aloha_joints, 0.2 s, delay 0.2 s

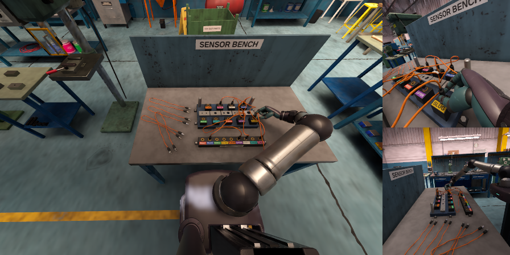R joints 55 78 10 49 -127 -88 108, 535 -283 82, -10 79 -60, 94 26 20, 0, tips 19 36 124, 16 59 125, 6 45 62, -10 43 56, -22 42 51. Torso joints 751. Base. Head 0 57. Camera 10 151 763, 54 0 -84, 0 -100 0
[0.965, 1.364, 0.176, 0.850, -2.224, -1.542, 1.882, 0.00, 0.019, 0.036, 0.124, 0.016, 0.059, 0.125, 0.006, 0.045, 0.062, -0.010, 0.043, 0.056, -0.022, 0.042, 0.051, 0.751, 0.000, 0.000, 0.000, 0.000, 1.000]

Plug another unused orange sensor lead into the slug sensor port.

[0.911, 1.319, 0.108, 0.846, -2.269, -1.530, 2.012, 0.00, 0.013, 0.061, 0.113, 0.021, 0.032, 0.113, 0.006, 0.045, 0.063, -0.010, 0.043, 0.056, -0.021, 0.041, 0.051, 0.751, 0.000, 0.000, 0.000, 0.000, 1.000]
